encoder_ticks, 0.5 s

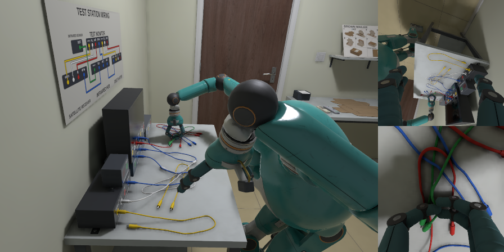R joints 98 94 -83 98 104 -77 -156, 472 -415 12, -9 5 -99, -100 0 9, 0, tips 0 -8 128, 12 -1 129, -12 0 129. L joints 144 123 -84 109 -48 103 44, 350 386 299, 12 -41 -90, 96 26 1, 126, tips 0 75 145, 12 -74 147, -12 -74 147. Torso joints 381. Base. Camera 418 820 613, -1 -92 -38, -100 0 4
3159,3120,1104,3164,3230,1176,277,0,0,-8,128,12,-1,129,-12,0,129,3689,3443,1090,3291,1500,3214,2549,126,0,75,145,12,-74,147,-12,-74,147,381,0,0,2048

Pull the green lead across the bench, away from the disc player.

3159,3119,1104,3164,3230,1176,279,1,0,4,120,12,-12,122,-12,-12,123,3689,3443,1090,3291,1500,3214,2549,126,0,75,145,12,-74,147,-12,-74,147,381,0,0,2048
